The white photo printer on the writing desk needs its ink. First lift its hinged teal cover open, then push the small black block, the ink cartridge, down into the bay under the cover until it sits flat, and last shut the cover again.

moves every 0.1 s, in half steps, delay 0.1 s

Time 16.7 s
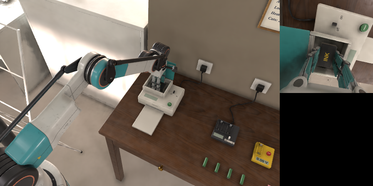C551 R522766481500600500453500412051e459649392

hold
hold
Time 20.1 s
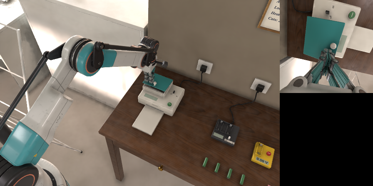C551 R508756479501600503453503412000e451629389

R497518495
R499506498498500501500
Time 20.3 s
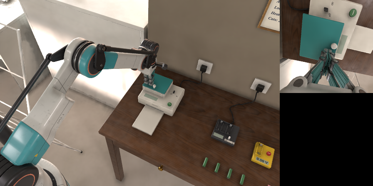C551 R508759478500600501453501412000e452632390

R499502498
R497502499
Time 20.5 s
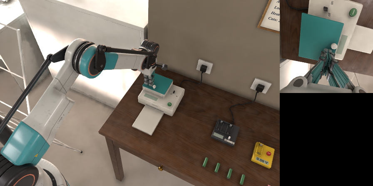C551 R508759478500600500453500412000e452633391

R497502499
R499502498
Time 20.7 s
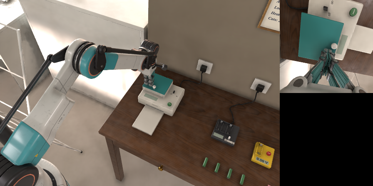C551 R508760478500600500453500412000e452634391

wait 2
R499488498
R499470498500500500540
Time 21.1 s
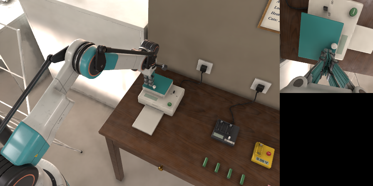C551 R508760478500600500453500412000e452634391

R495446494500500500540
R491428486500500500540
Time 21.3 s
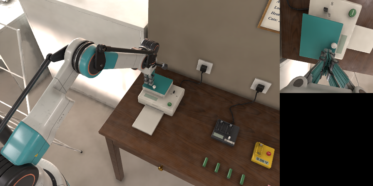C551 R508757478500600500453500412000e452632390

R480422472500500500540
R471424456500500500540
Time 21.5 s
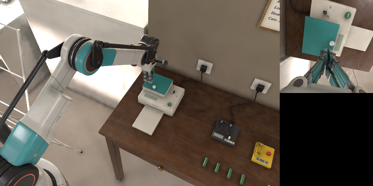C551 R507749477500600500453500412011e450626388

R465438448500500500540
R468452449500500500540
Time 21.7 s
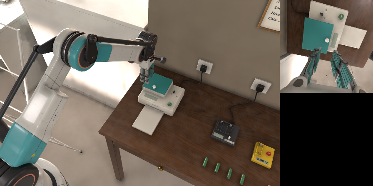C551 R504741473500600500453500412040e448617384

R475466461500500500540
R484478474500500500540
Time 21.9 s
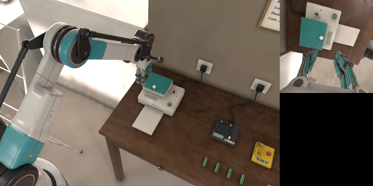C551 R500736467500600500453500412075e445609379

R492490488501500502529
hold
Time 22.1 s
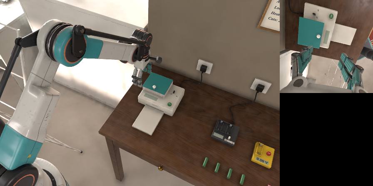C551 R499733464501600501453501412101e443606377

R499498498498500501500
hold
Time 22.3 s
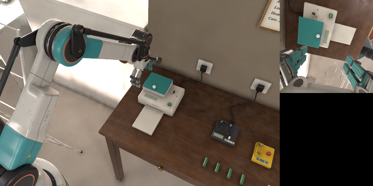C551 R499733464500600501453501412120e443606377

hold
hold
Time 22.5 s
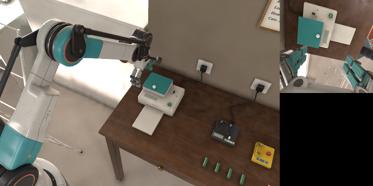C551 R499733464500600500453500412120e443606377

hold
R498500496
hold
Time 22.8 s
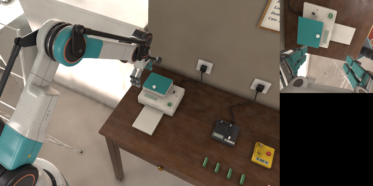C551 R498733464500600500453500412120e443606377

hold
hold
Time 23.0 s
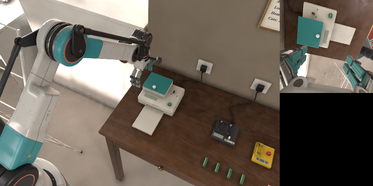C551 R498733464500600500453500412120e443606377

hold
hold
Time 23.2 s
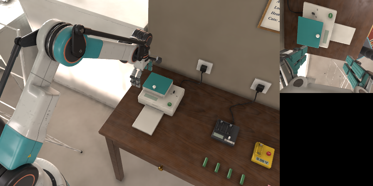C551 R498733464500600500453500412120e443606377

hold
hold
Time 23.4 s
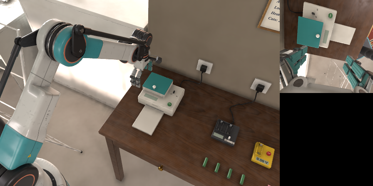C551 R498733464500600500453500412120e443606377

hold
hold
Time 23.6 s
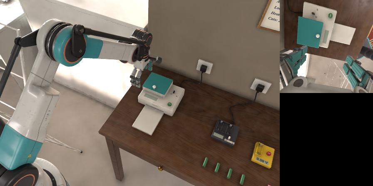C551 R498733464500600500453500412120e443606377

done
